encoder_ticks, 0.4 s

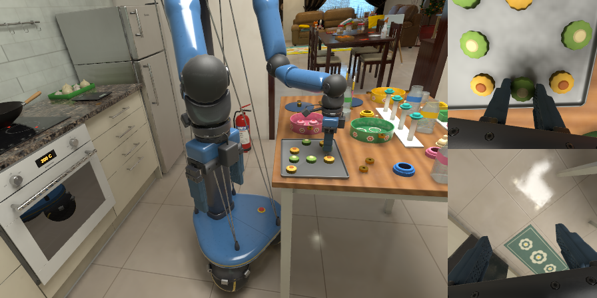R joints 37 29 85 0 -114 -37, 491 -525 201, 0 0 -100, 0 100 0, 94. L joints -23 12 81 0 -93 42, 478 46 36, 0 -1 -100, -32 95 -1, 34. Torso joints 803. Base. Camera 800 -799 519, -63 61 -48, 73 68 -10
2469,2380,3014,2048,750,1627,94,1788,2186,2968,2053,991,2523,34,803,0,0,2048

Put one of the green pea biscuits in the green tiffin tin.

2468,2381,3013,2048,750,1628,94,1875,2223,2988,2049,935,2403,33,803,0,0,2048
